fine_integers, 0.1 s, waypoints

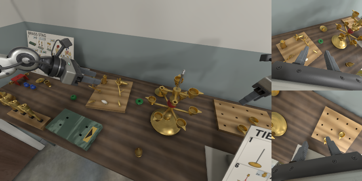R 459 -387 198, 14 8 -99, 46 -89 -1, 56. L 458 230 238, 49 -59 -64, -77 -64 0, 50. Base. Head 8 45. Camera 120 12 528, 70 10 -71, 14 -99 0
45905,-38699,19805,-30043,-7262,-2349,5579,45766,22995,23764,23240,-10832,10785,4959,0,0,0,1394,7868

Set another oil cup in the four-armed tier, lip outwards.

46776,-43381,15622,-30670,-5533,-1560,5579,45803,22890,23718,23240,-10837,10785,4959,0,-3,-2,1490,7862
